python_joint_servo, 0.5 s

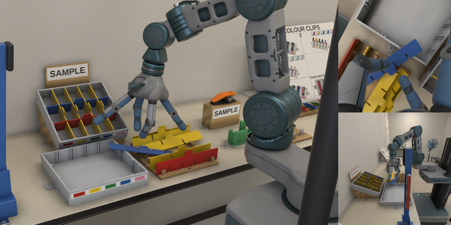R joints -3 -23 6 118 -15 51 50, 505 212 95, 0 19 -98, 98 -20 -4, 30, tips 0 -25 157, 124 0 138, 0 25 158, -124 0 138. Torso joints 510. Camera -513 776 636, 78 -50 -39, -52 -85 5
arm.servo_j([-0.052, -0.393, 0.100, 2.057, -0.266, 0.884, 0.867])
arm.gripper.move(0.030)
arm.move_thumb(0.000, -0.025, 0.157)
arm.move_index(0.124, 0.000, 0.138)
arm.move_middle(0.000, 0.025, 0.158)
arm.move_ring(-0.124, 0.000, 0.138)
torso.move(0.510)

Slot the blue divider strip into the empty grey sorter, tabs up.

arm.servo_j([-0.073, -0.373, 0.098, 2.099, -0.252, 0.827, 1.001])
arm.move_index(0.123, 0.000, 0.139)
